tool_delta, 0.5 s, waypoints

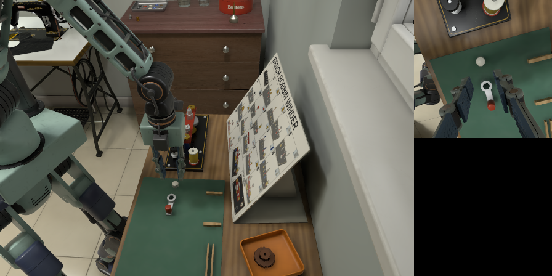R -120 625 563, 0 100 1, 100 0 -8, 36. Base. Camera 1512, -3 67 74, 100 4 0

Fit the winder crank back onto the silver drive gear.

R466497535500499500500 B500500500
